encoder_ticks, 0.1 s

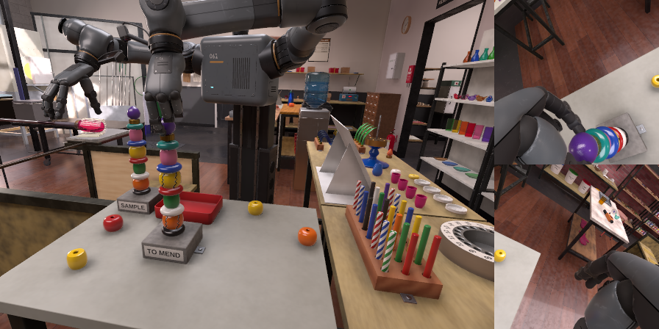R joints 49 87 -43 111 -109 63 -138, 552 -250 308, 0 0 -100, 100 0 0, 96, tips 17 -13 122, 29 106 123, 6 107 125, -18 107 121. L joints 94 56 -86 101 89 -85 93, 586 106 313, -38 -14 -91, -79 -47 40, 18, tips 16 -23 123, 26 -69 125, 6 -45 64, -14 -43 56. Torso joints 791. Camera 1005 492 401, -86 -40 -31, -43 90 3
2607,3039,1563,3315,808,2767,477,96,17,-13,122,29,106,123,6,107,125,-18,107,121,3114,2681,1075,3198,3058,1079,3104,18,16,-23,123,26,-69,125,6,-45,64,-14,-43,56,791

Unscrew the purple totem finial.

2607,3038,1563,3316,807,2767,478,96,17,-13,122,29,106,124,6,107,125,-18,107,121,3126,2666,1070,3183,3110,1012,3425,2,20,-42,118,24,-50,119,6,-45,64,-13,-43,56,792
